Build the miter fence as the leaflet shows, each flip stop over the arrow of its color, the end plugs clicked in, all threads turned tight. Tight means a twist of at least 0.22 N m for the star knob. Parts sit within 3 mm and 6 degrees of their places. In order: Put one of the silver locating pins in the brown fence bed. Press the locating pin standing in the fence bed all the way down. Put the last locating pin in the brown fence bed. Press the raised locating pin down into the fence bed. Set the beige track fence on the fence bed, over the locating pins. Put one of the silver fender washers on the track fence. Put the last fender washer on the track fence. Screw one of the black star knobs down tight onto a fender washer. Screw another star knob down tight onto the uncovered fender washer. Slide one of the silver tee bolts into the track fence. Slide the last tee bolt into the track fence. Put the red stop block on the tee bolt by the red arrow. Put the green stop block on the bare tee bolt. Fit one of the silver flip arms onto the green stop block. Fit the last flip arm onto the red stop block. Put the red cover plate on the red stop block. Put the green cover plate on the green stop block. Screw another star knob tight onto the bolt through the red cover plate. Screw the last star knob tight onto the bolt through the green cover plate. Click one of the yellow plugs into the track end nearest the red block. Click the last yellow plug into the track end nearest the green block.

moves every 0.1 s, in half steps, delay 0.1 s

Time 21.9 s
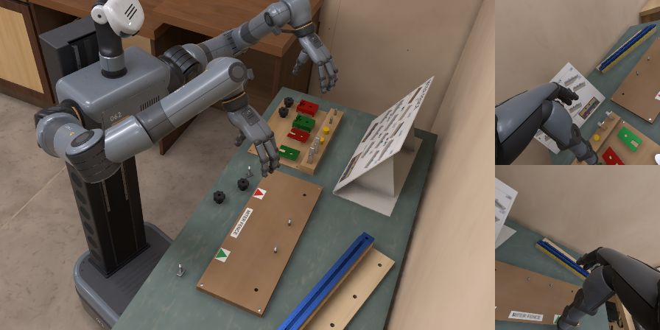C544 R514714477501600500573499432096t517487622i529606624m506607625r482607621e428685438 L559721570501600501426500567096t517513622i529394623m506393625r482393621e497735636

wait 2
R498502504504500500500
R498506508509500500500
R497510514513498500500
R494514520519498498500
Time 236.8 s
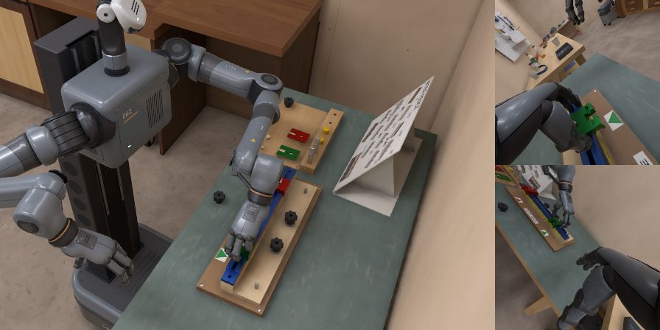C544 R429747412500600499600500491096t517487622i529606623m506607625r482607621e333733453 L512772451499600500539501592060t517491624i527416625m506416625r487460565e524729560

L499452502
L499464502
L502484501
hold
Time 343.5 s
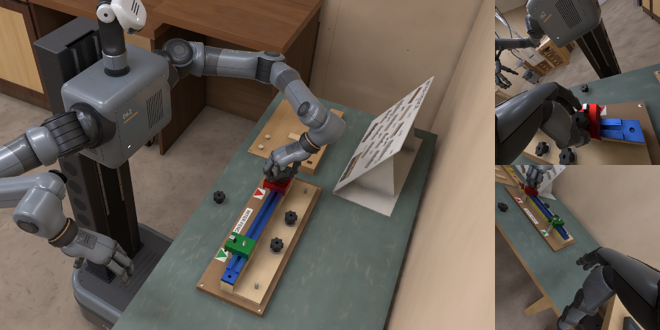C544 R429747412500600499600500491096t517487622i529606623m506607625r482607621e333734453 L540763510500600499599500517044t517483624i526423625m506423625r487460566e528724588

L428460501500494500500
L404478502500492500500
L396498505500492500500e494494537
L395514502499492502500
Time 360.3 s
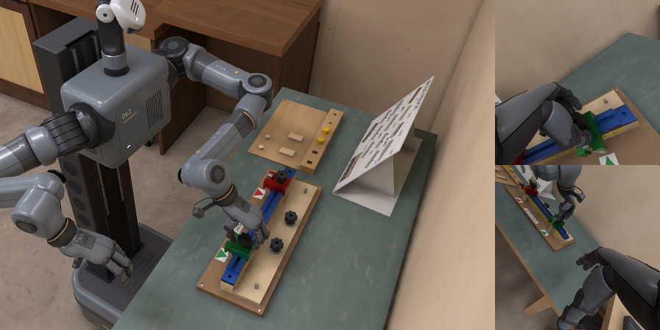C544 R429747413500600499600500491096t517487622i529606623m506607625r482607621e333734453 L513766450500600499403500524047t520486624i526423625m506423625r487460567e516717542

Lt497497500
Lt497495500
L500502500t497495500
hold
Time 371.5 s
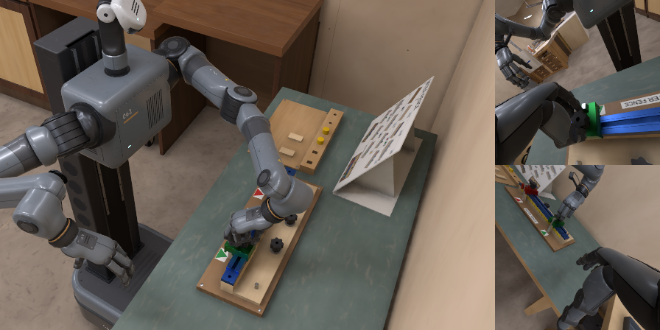C544 R429747412500600499600500491096t517487622i529606623m506607625r482607621e333734453 L513766449499600498600501504027t513476623i526431625m506434624r486457557e503717527

Lt502490498i500507499m500503499
Lt500497500i500502500m500501500
L502500505502498501500t499501500i500499500m500499500
Lt499501500m500499500
L500500504501494498500t500502500i500498500m500498500
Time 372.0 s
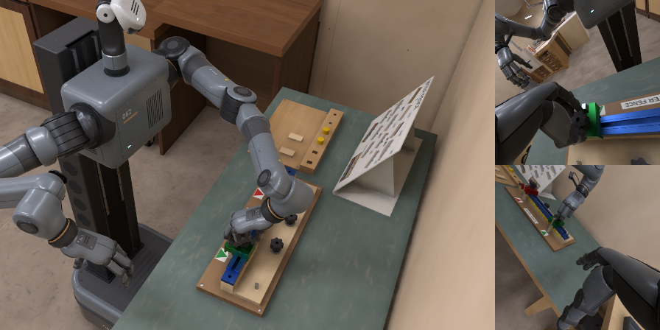C544 R429747412500600499600500491096t517487622i529606623m506607625r482607621e333734453 L513766450498600499600502504030t513478623i526430625m506433625r486457557e503717527

L501500503501474498500t500502500i500498500m500498500e541504542
L502500501500448500500t501505500i501494500m500493500r500501502
L501502503500422500500t503505500m500492500r500501505
L498500504500404500500r500503506
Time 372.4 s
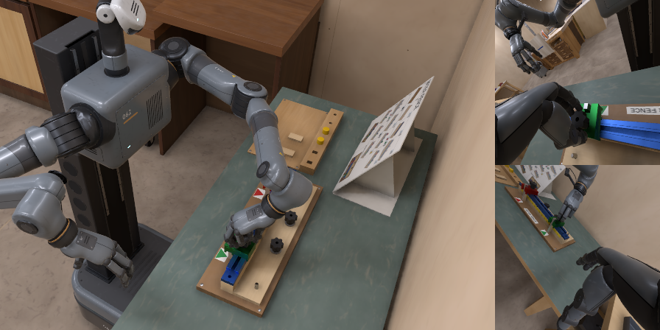C544 R429747412500600499600500491096t517487622i529606623m506607625r482607621e333734453 L514765450500600499595501531038t513481623i526426625m506428625r487458557e511718535

L498500504499398502500t503502500r500502506e558490606
L496500503497398501500t502500500r500501505
L496500500497404501500r500500504
L496500500497410501500
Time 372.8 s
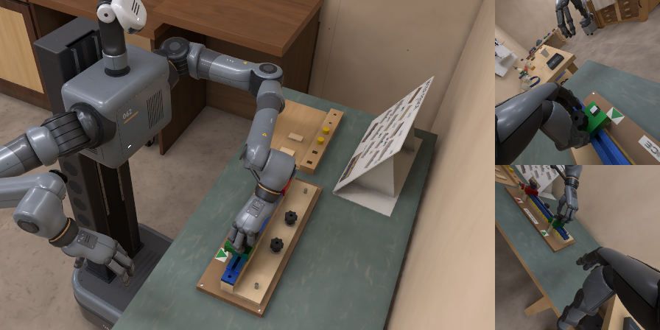C544 R429747412500600499600500491096t517487622i529606623m506607625r482607621e333734452 L514765450500600500549500587044t516484623i526423625m506423625r487460565e523716556

L498500499500412500500e507478526
L496500498500414500500
L496500498498412499500
L499500497498404499500
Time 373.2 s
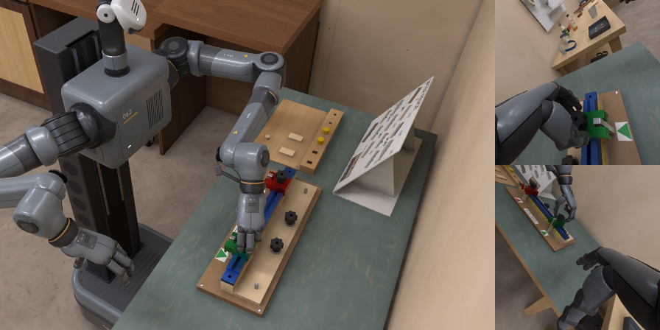C544 R429747412500600499600500491096t517487622i529606623m506607625r482607621e333734453 L513765450500600500485500599044t517483623i526423625m506423625r487460566e525711562

L499500497498396499500
L499498497498394499500
L499498497498398499500
L501500498501412498500e466496431
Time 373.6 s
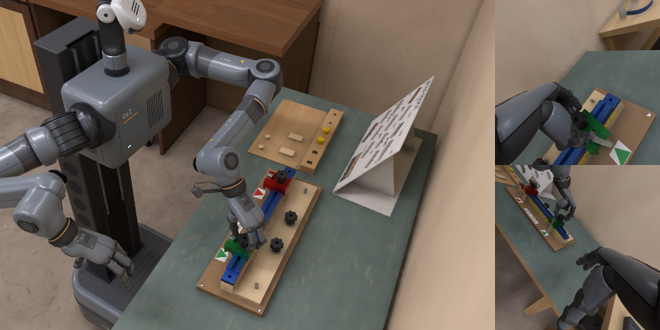C544 R429747412500600499600500491096t517487622i529606623m506607625r482607621e333734453 L513765449499600499421500561044t516484623i526423625m506423625r487460566e522712553

L501502498503430499500
L500502500503460499500
hold
L499500502500498500500
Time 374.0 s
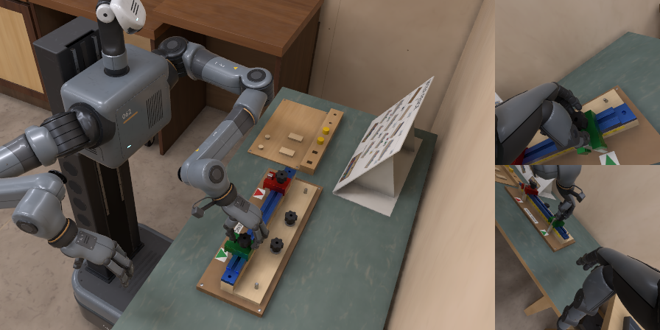C544 R429748412500600499600500491096t517487622i529606623m506607625r482607621e333734453 L513765449500600500403500524044t516483623i526423625m506423625r487460566e516712542

hold
hold
Lt500497500i500503500m500503500
L500500500500502500500t500495500i499506500m500505500
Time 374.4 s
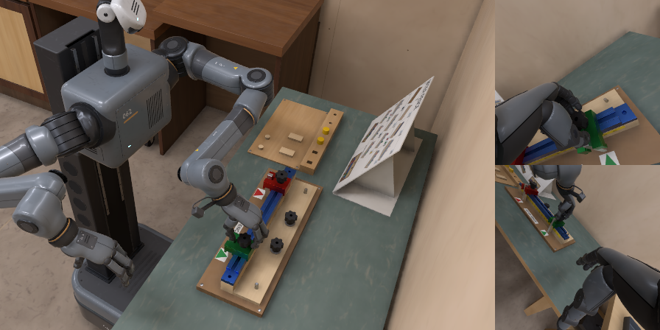C544 R429747412500600499600500491096t517487622i529606623m506607625r482607621e333734453 L513765449499600500403500523044t517483623i526423625m506423625r487460566e516712542

L502500501500504500500m500505500
L502500501t500496500i499506500m500505500
L500500500500502500500t500496500i499506500m500505500
L500500500500506500500i499506500m500506500
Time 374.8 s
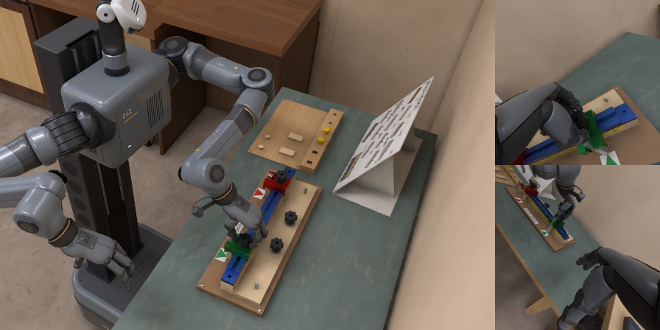C544 R429747412500600499600500491096t517487622i529606623m506607625r482607621e333734453 L513765449499600500403500525033t517478623i526430625m506429625r487460566e516712542

L498498499500526500500t500499500i500501499m500501499
L496498500499550502500t500495499i500504499m500502499
L496498503499576502500t501490498i499506498m500504498r500500497e531496561
L498500504500596500500t501486497i499508498m500508498
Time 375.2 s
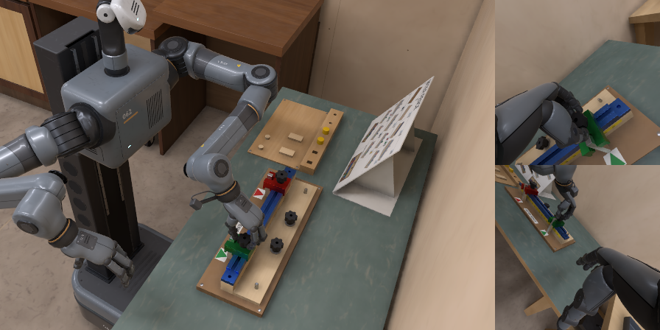C544 R429747412500600499600500491096t517487622i529606623m506607625r482607621e333734453 L513765449499600500413499550030t517477623i525432625m506430625r487460566e519712547

L498500504500606500500t500489498m500507498r500500497
L500500504499606502500t498489497i499509498m500507497r500500497e521498560
L503500504499598502500t495490497m500508497r500500497
L506502505500588500500i500507499r500500497e503486515
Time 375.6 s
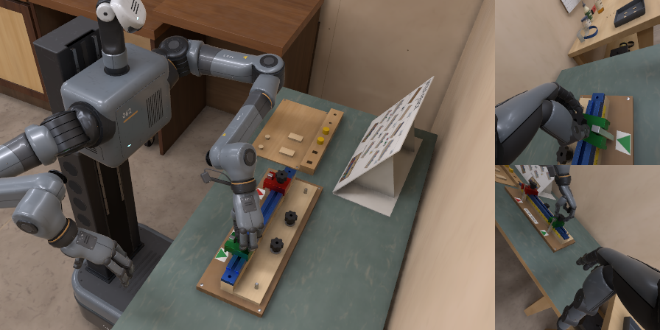C544 R429747412500600499600500491096t517487622i529606623m506607625r482607621e333733453 L512765449500600500474500596024t522473623i525435624m506431625r487460562e525712560

L511500506500580500500t492491497i500503499m500509497r500500497e500496504
L510500503499572502500e497510487
L512498502499554502500t492492498r500499498
L515498501500528500500
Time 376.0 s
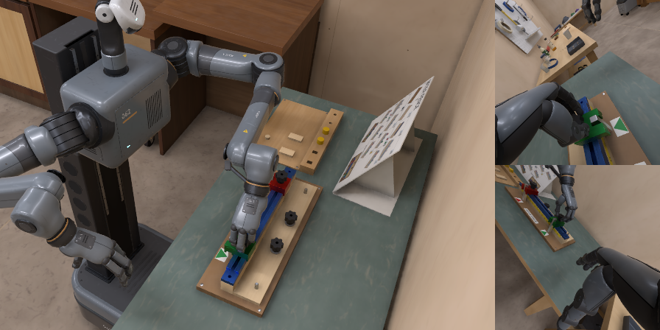C544 R429747412500600499600500491096t517487622i529606623m506607625r482607621e333734453 L512765450500600498529502596020t523471622i525438623m506432624r487460559e525711561

Lt490494499i500502500m500507498r500499498
hold
Lt488495498r500499499
L517500498t494497499i500501500m500505499
Lt499500500i500500499m500501500r500500501
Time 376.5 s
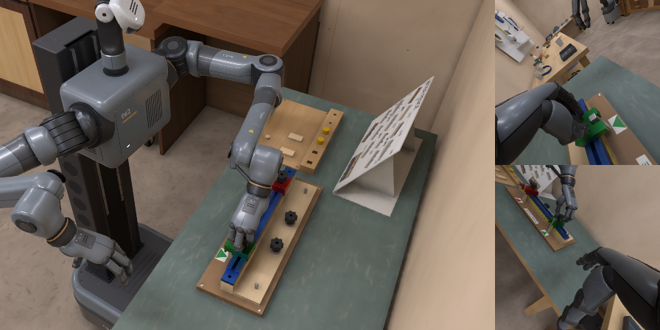C544 R429747412500600499600500491096t517487622i529606623m506607625r482607621e333734453 L511765450500600498536502593019t523470623i525439624m506431624r487458557e525713560

Lt500501500i500499500m500499500
L516500499502496501500t499502500i500498500m500499500
L514500498502488501500t498503500i500498500m500498499
L510500498501476498500t497503500i500498500m500498500
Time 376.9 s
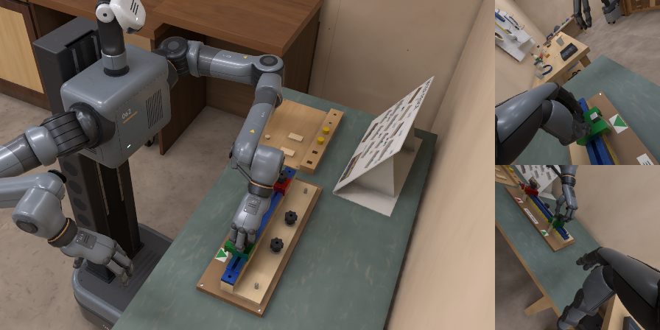C544 R429747412500600499600500491096t517487622i529606623m506607625r482607621e333734453 L512765450499600498535502594024t526472623i525436624m506429625r487459558e525713560

L507500499501466498500t495509500i501490500m500493499r500501503
L507500499500458500500t492511500i501487500m500494500r500501505
L504502500500464500500t491511500i501487500m500496500r500501506
L500500500500482500500t495505500i500495500r500500505
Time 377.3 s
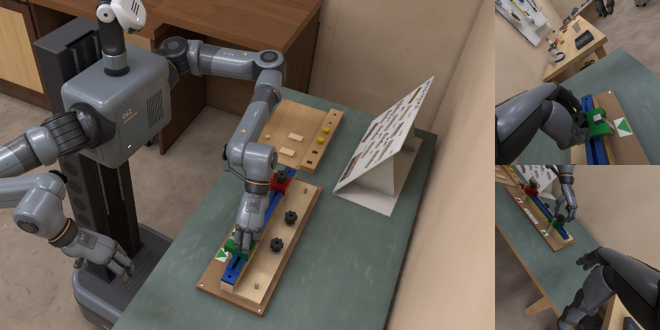C544 R429747412500600499600500491096t517487622i529606623m506607625r482607621e333734452 L514765450500600498510502599041t520482623i526425624m506423624r487460561e525710562

Lt499500500i500500501r500500504
R497500501 L498500499
R500500500 L500500500
Lt500495501i500504500m500505500r500500501
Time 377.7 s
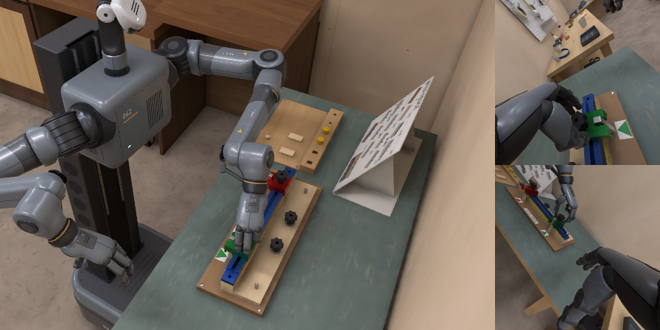C544 R429747412500600499600500491096t517487622i529606623m506607625r482607621e333734453 L513765449500600498506502600045t517484623i526422625m506423624r487460566e525709562

L502500501500502500500i499506500
Lm500505500
L500500500500502500500t500495500i499506500m500505500
Lt500495500i499506500m500505500
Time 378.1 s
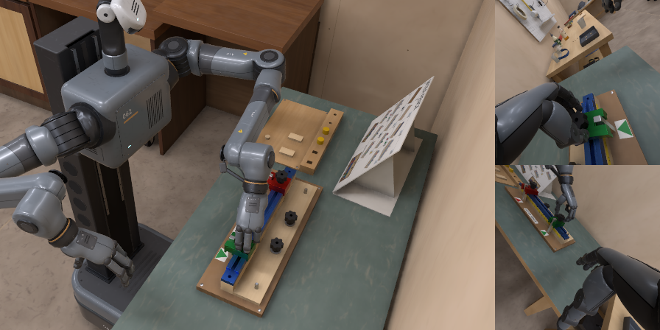C544 R429747412500600499600500491096t517487622i529606623m506607625r482607621e333734453 L514765450500600498507502600035t517479624i526428625m506428624r487460567e525709562

L499500502500502500500t500495500i499506500m500505500
L499500502500504500500t500500499i499506500m500500499
Lt501487497i499507498m500506498r500500499
L500500500500512500500t503473491i499513495m500513495r500500497
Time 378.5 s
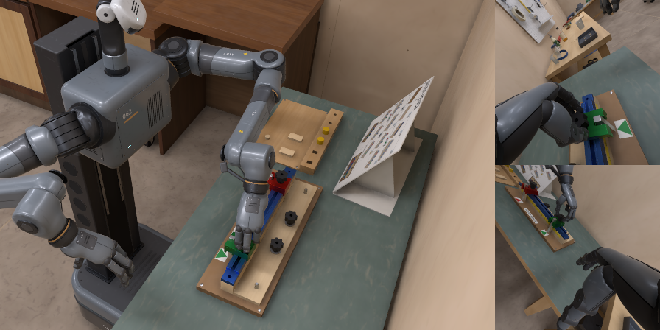C544 R429747412500600499600500491096t517487622i529606623m506607625r482607621e333734453 L513765449500600498509502600030t517478624i525432626m506430624r487460567e525709562

L499500502500530500500t504461485i498519493m500518493
L499498502500546500500r500500497
L499498502502556501500i498520493m500517493r500500497
L497498501502550501500t500464485r500500497
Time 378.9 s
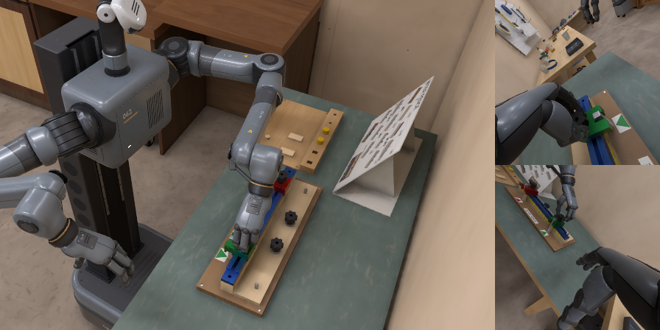C544 R429747412500600499600500491096t517487622i529606623m506607625r482607621e333734453 L514765450500600498532502595026t521474623i525432625m506432624r487460563e525712561

L497498501500528500500r500500497e495504488
hold
Lt496464485r500500497
hold
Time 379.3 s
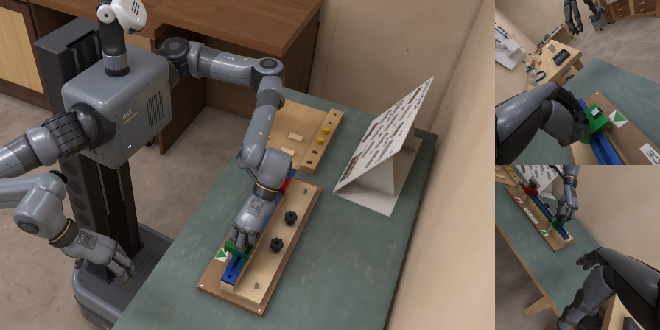C544 R429747412500600499600500491096t517487622i529606623m506607625r482607621e333734453 L514765450500600498547501588025t522474623i525432625m506433624r487460560e524713558

hold
L499498502500522500500t495464485r500499498
L499498502500540500500
L502500501500546500500
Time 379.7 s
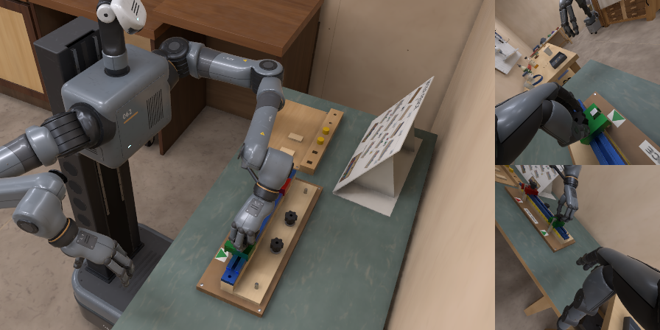C544 R429747412500600499600500491096t517487622i529606623m506607625r482607621e333734453 L513765450500600499556501583025t522474623i525433624m506433624r487459557e524714557

L503500499500544500500t495465485i499518494m500517493r500498499
L503500499500530500500
hold
Lt493465485
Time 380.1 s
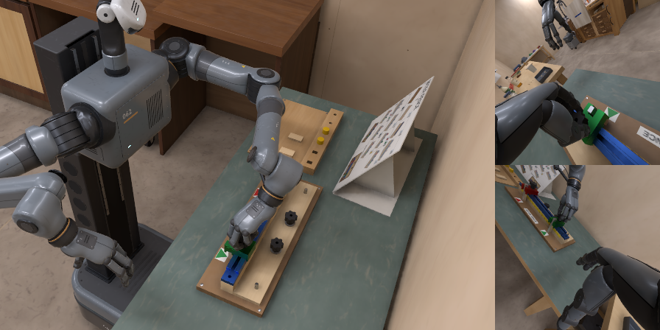C544 R429747412500600499600500491096t517487622i529606623m506607625r482607621e333734453 L513765450499600499574502567024t522474623i525434624m506433624r486457556e521718551

hold
hold
L501498498500522500500t492465485
R500500500 L503498499500540500500
L504500497500546500500
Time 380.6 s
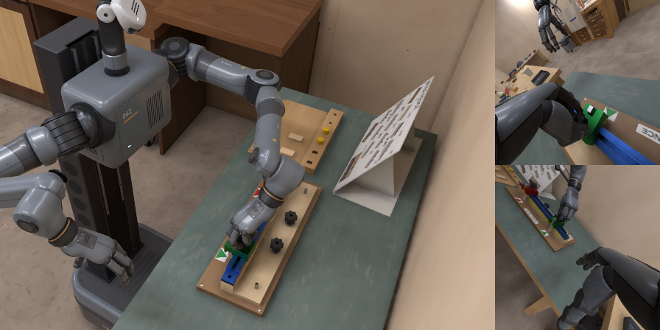C544 R429747412500600499600500491096t517487622i529606623m506607625r482607621e333734453 L513765450499600499580502560024t522474623i525434624m506432624r486457556e520718549

L504500497501546498500t491465485
L501500498499532497500
hold
Lt489465484i499517494
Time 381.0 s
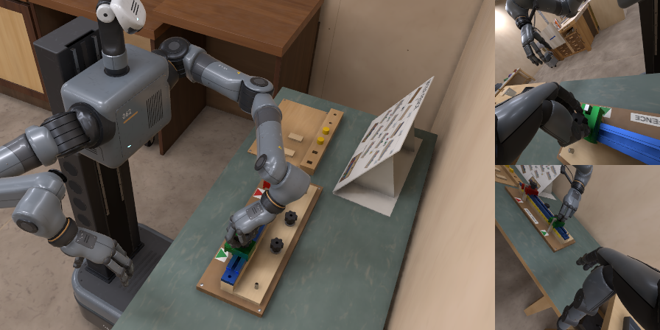C544 R429747412500600499600500491096t517487622i529606623m506607625r482607621e333734453 L513765450499600498592502540024t522474623i525434624m506432624r486457556e516719541

L502500496
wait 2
Lt494482495i500509498m500509497
Lt500500501i500500501m500501500
Lt500501500i500499500m500499500
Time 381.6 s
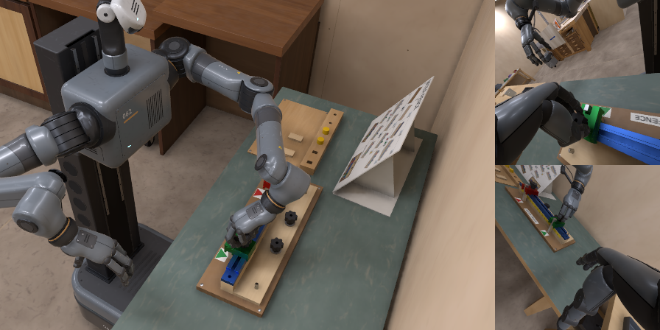C544 R429747413500600499600500491096t517487622i529606623m506607625r482607621e333734453 L513765450499600498592502540025t522474623i525434624m506432624r486457556e516719541

Lt499501500i500499500m500498500
L503500499t498501499i500498499m500497500
Lt498502500i500497500m500497500
Lt495507500i501492500m500493500r500502504
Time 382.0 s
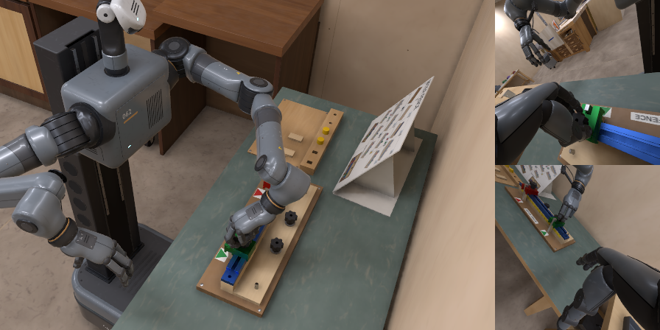C544 R429747412500600499600500491096t517487622i529606623m506607625r482607621e333734453 L513765450499600498592501538030t524477624i525432625m506430624r486457556e515719541

Lt494508500i501492500m500495500r500503506
Lt495505500i500495500r500502507
Lt497501500r500501506
Lr500500505
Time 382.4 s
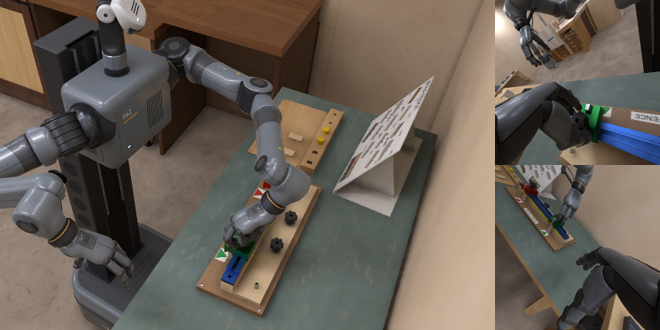C544 R429747412500600499600500491096t517487622i529606623m506607625r482607621e333734453 L513765450499600498593501538044t518484624i526424625m506424625r487460561e515719540

hold
hold
L500486500e502484501
L500474500
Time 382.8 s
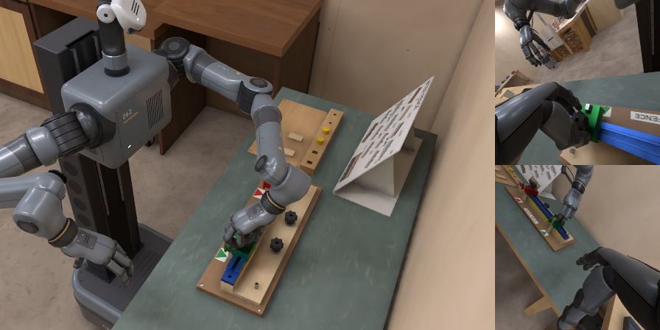C544 R429747412500600499600500491096t517487622i529606623m506607625r482607621e333734453 L514765450499600499593501538043t517483624i526424625m506424625r487460566e515719540

L500470500
L499474502
L502484501
L500494500
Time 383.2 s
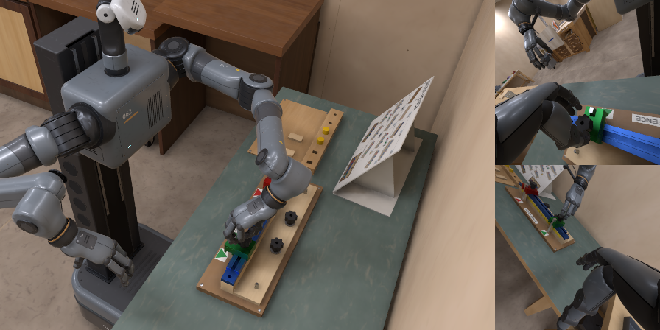C544 R429747412500600499600500491096t517487622i529606623m506607625r482607621e333734453 L514760450499600498593501538043t517483624i526424625m506424625r487460566e515715540

hold
hold
L509482518500498500500t500497500i500503500m500503500
L520468540t500495500i500502500m500502500
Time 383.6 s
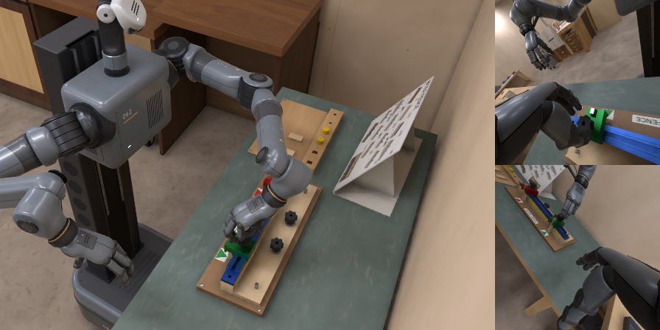C544 R429747412500600499600500491096t517487622i529606623m506607625r482607621e333734453 L514759450499600498592501538043t517483624i526424625m506424625r487460566e515715540

L536474570500496500500t501483497i499508499m500508498r500500498
L547490592502492501500t500496500i500502500m500502500r500500501e544500590
L551498601502490501500t500503500i500499500m500500501r500500501e539500599
Re500494500 L551500601502490501500t499508501i500497500m500497501e527500600
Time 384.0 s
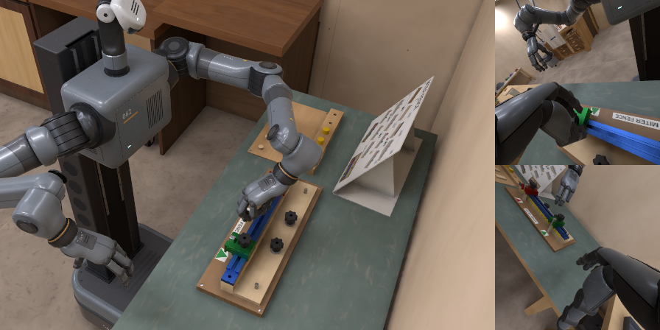C544 R429747412500600499600500491096t517487622i529606623m506607625r482607621e333734453 L522754466500600499591501542028t517473623i526429624m506429624r487460566e523714554

L550500600502490501500i500498500e520500600
L548498599500490500500
L551500601500488500500
L552500599502486501500
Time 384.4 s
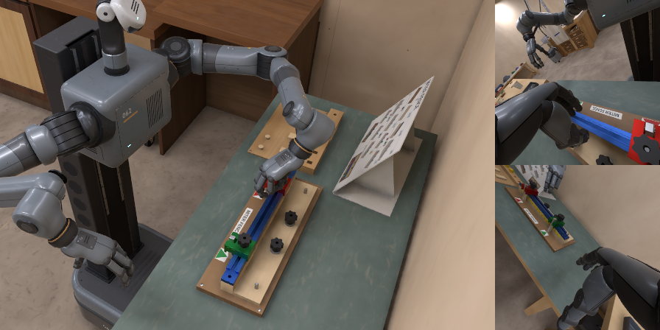C544 R429747412500600499600500491096t517487622i529606623m506607625r482607621e332732453 L533754488500600498587500549037t517480623i526427624m506427625r487460567e528714577

L551500598502486501500e491490588
L551500598502484501500
L551498598502482501500
L550500600502482501500
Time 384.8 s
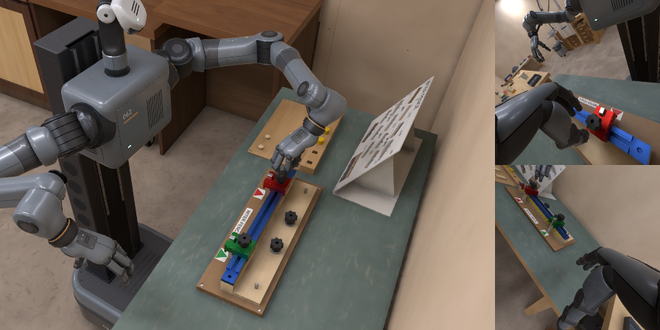C544 R429747412500600499600500491096t517487622i529606623m506607625r482607621e333733453 L544754510500600499580500559037t517480623i526427624m506427625r487460567e526713597

L550502600502482501500
L551500598500480500500e470484568
L551500598500478500500e468480562
L549500597500478500500e472482551
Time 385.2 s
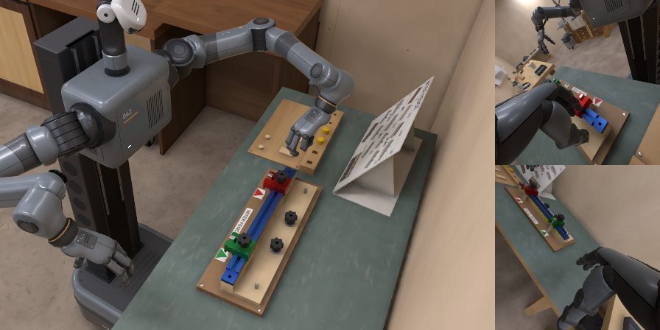C544 R429747412500600499600500491096t517487622i529606623m506607625r482607621e333733453 L555753533501600499571500571037t517480623i526427624m506427625r487460567e521711613

L549500597502478501500
L551500598503476499500
L552502599501474498500
L551504598500474500500
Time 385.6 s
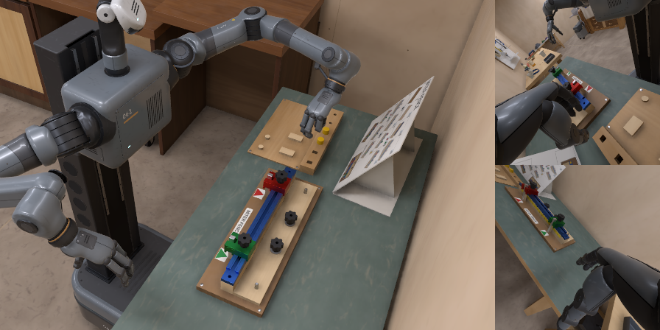C544 R429747412500600499600500491096t517487622i529606623m506607625r482607621e333733453 L566753555501600500557499582037t517480623i526427624m506427625r487460567e514708624

L549508597500474500500
L550518595500472500500
L549532593500472500500e485498515
L544546586502474501500e491502509
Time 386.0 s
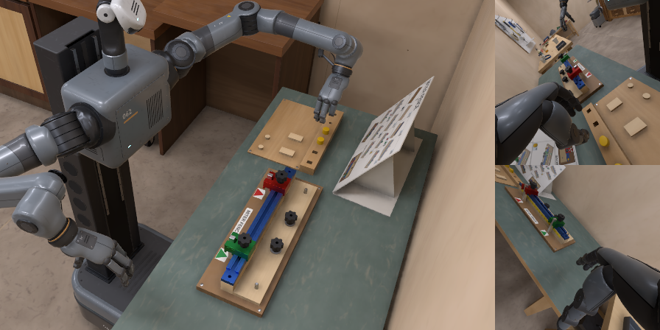C544 R429747412500600499600500491096t517487622i529606623m506607625r482607621e333733453 L576756576501600499539500592037t517480623i526427624m506427625r487460567e509707630

L537566573503478499500e497512505
L527582552501482498500e504520502
L516578531500488500500
L505562512
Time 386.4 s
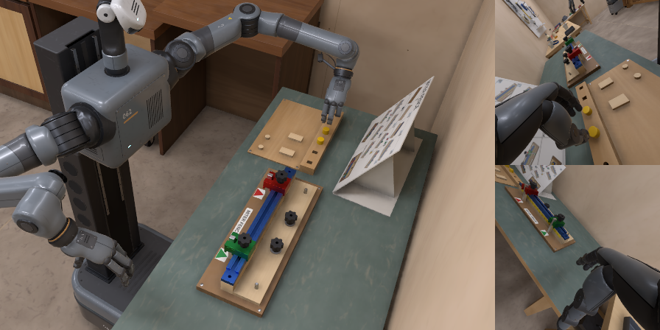C544 R429747412500600499600500491096t517487622i529606623m506607625r482607621e333733453 L583771591501600500524499597037t517480623i526427624m506427625r487460567e508709631

L500534500
L500510500
hold
hold
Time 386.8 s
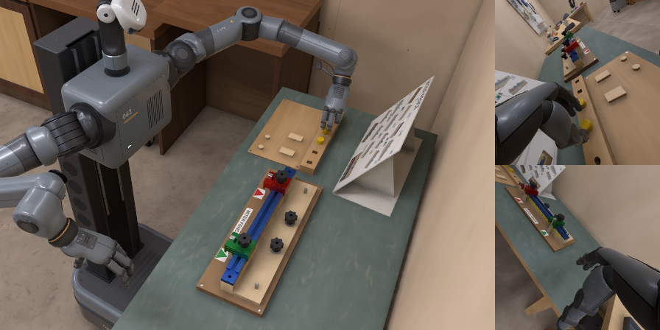C544 R429747412500600499600500491096t517487622i529606623m506607625r482607621e333733453 L584778592501600501523499597037t517480623i526427624m506427625r487460567e509712630

hold
L500514500
L500530500
L500536500
L500532500
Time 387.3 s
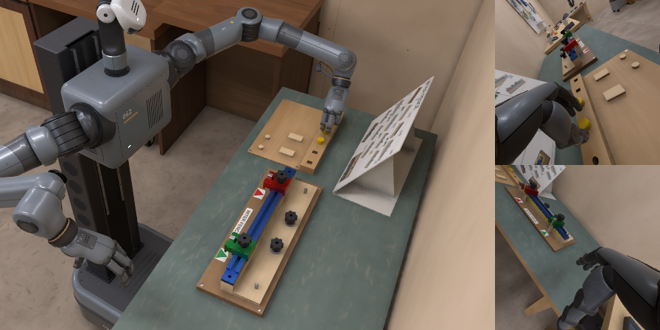C544 R429747412500600499600500491096t517487622i529606623m506607625r482607621e333733453 L584781592502600501523499597037t517480623i526427624m506427625r487460567e510713630

L500518500499500497500
hold
hold
hold
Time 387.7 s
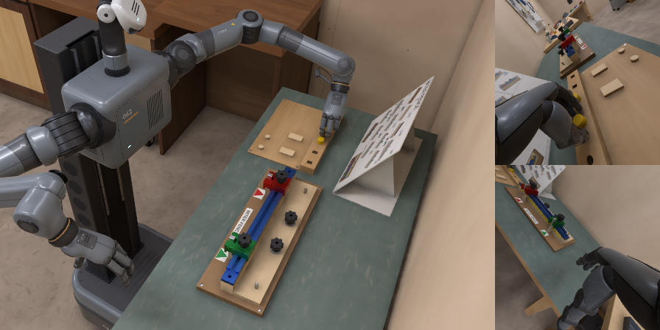C544 R429747412500600499600500491096t517487622i529606623m506607625r482607621e333733453 L584785592503600500523499597037t517480623i526427624m506427625r487460567e510715630

hold
L500502500t500495500i500504500m500505500
hold
Lt500495500i500504500m500505500
Lt500496500i500504500m500505500
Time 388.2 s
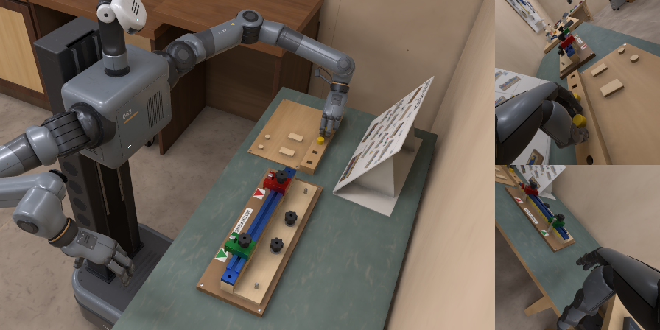C544 R429747412500600499600500491096t517487622i529606623m506607625r482607621e333733453 L584785592503600500523499597031t517477623i526429624m506430625r487460567e510715630

Lt500496500i500504500m500505500
Lt500496500i500504500m500505500
Lt500496500i500504500m500505500
Lt500496500i500504500m500505500
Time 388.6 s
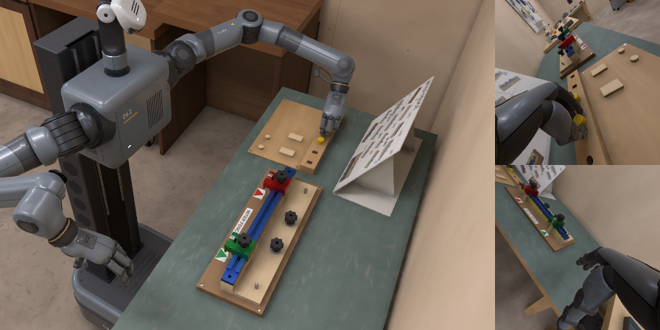C544 R429747412500600499600500491096t517487622i529606623m506607625r482607621e333733453 L584785592503600500523499597021t517472624i525434624m506436625r487460567e510715630

Lt500501500i500504500m500500499
Li500504500m500499499
Lt500497499i500499500m500502499
Lt501490498i500502499m500506499r500500498
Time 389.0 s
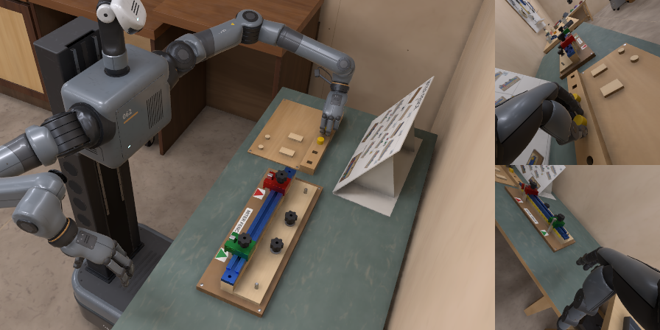C544 R429747412500600499600500491096t517487622i529606623m506607625r482607621e333733453 L584785592503600500523499597019t517473624i525438625m506437624r487460567e510715630

Lt501487497i500503499m500507498r500500497
Lt501486497i500505499m500507498
L500484500t501487496i500506498m500508497r500500497
L500460500t501487496r500500497
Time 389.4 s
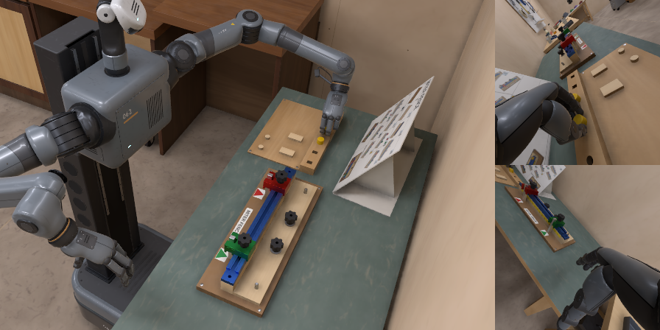C544 R429747412500600499600500491096t517487622i529606623m506607625r482607621e333733453 L584785592503600500523499597016t517470623i525437625m506438625r487460564e510715630

L497440494500490500500
L489430483502478501500t501486496r500500497
L483438476500468500500
L481456472500464500500i500506498m500509496r500500497
